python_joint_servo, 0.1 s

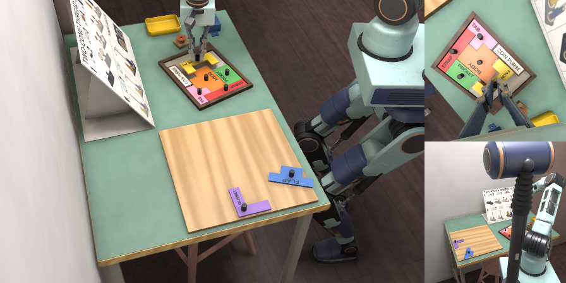R joints 38 47 41 96 -38 50 -74, 551 -81 59, 1 1 -100, 100 4 1, 11. Torso joints 338. Base. Camera 507 1073 980, 0 -66 -75, -100 -1 1
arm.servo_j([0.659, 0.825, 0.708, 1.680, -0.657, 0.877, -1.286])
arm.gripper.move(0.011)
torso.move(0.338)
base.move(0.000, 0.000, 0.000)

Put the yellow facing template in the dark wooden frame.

arm.servo_j([0.655, 0.831, 0.702, 1.681, -0.661, 0.869, -1.281])
arm.gripper.move(0.000)
